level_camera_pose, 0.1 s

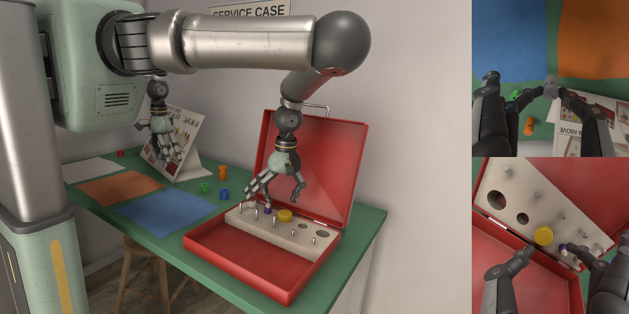R 142 376 774, 0 100 0, -100 0 -8, 51, tips 0 -35 145, 23 103 129, 0 33 147, -23 103 129. L -267 334 1029, 0 100 0, -71 0 71, 20, tips 0 20 145, 23 -85 143, 0 -17 146, -23 -85 143. Base. Camera 481, 1 31 95, 100 -2 0
R536594443500600500400500492051t500500500i500500500m500500500r500500500 L433584507500600500429500571020t500500500i500500500m500500500r500500500 B500500500

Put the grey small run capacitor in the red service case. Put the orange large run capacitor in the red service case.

R530590443500600500400500492052t500499500m500501500 L438584504500600500430500572005t500490497m500513495
